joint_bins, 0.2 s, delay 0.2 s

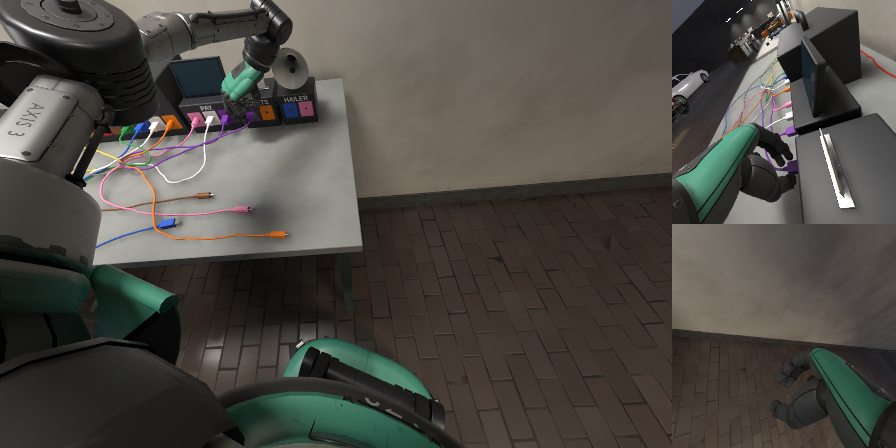R joints 149 84 -83 113 -90 109 -139, 395 -386 359, 1 1 -100, 96 -27 0, 24, tips 15 27 124, 24 66 125, 6 66 125, -10 40 66, -21 39 59. L joints 113 35 -121 47 82 -104 138, 602 471 58, 5 12 -99, 65 -76 -6, 17, tips 15 -31 125, 24 -63 126, 6 -63 126, -10 -41 63, -21 -40 58. Torso joints 176. Base. Head 21 46. Camera 164 29 385, 48 25 -84, 35 -93 -8

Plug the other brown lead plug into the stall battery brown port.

128 128 128 128 128 128 128 63 128 128 128 128 128 128 128 128 128 128 128 128 128 128 128 153 150 120 189 126 124 138 50 128 128 128 128 129 128 128 129 127 128 128 129 128 128 128 128 128 128 128 128 128
